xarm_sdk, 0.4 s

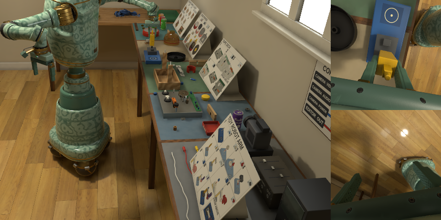R 127 -637 248, 1 1 -100, -94 35 0, 110. L 445 429 162, 6 -21 -98, -96 -28 0, 33. Base. Camera 971 -2080 982, -13 86 -50, 98 18 6
right.set_servo_cartesian([126.7, -637.4, 248.3, -179.8, 0.4, -110.3])
right.set_gripper_position(850)
left.set_servo_cartesian([444.6, 429.2, 162.0, 180.0, -12.5, -73.8])
left.set_gripper_position(258)
base.move(0.0, 0.0, 0.0)

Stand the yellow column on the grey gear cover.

right.set_servo_cartesian([126.8, -637.6, 248.2, -179.8, 0.4, -110.3])
left.set_servo_cartesian([444.8, 429.3, 140.1, 180.1, -12.6, -74.3])
left.set_gripper_position(212)
base.move(-0.2, 0.2, 0.0)
